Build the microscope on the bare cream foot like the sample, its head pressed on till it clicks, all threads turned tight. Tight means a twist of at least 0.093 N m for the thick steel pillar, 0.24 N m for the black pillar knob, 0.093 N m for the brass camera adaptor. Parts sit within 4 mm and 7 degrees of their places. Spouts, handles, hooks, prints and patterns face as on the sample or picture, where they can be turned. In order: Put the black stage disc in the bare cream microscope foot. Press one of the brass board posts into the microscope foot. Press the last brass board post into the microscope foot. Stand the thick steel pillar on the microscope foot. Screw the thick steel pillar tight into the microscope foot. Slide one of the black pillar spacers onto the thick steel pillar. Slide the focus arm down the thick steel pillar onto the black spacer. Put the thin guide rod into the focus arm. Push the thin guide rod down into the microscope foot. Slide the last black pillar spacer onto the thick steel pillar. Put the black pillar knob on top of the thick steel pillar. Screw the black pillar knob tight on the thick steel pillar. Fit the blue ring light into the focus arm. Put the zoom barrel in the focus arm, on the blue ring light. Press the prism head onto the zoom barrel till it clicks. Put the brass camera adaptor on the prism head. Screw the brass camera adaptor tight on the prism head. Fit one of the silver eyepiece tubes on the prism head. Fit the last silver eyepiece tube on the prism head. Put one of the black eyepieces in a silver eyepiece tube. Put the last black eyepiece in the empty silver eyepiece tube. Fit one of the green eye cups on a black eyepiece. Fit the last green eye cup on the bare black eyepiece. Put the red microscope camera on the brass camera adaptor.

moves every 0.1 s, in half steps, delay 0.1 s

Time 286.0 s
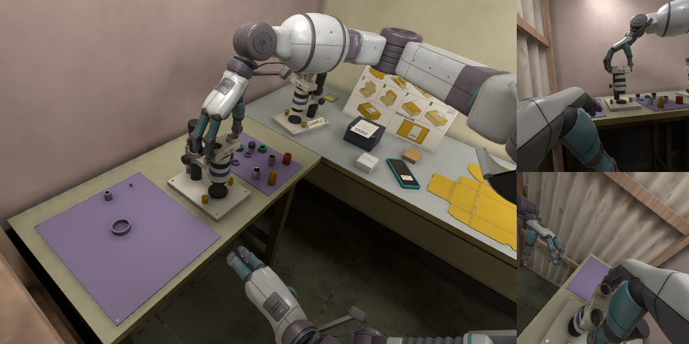C541 R490611404500600499438499421088t522503654i534611655m509612655e606560471 L521651339494573568578545457119t521514652i530370654m506370654e624658216

R500514500e500498500
R500520500
R500526500
R501530502
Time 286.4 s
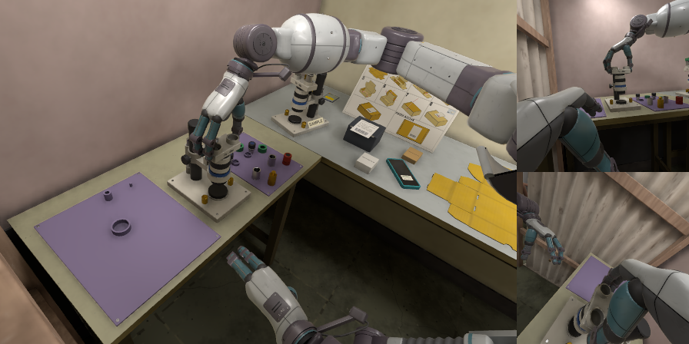C541 R490611403499600500438499421088t521502653i533611655m509611654e606560471 L521651338494573568578546457119t521514652i530370654m506370654e624658216

R501534502
R501536502497498499500
R501536502
hold
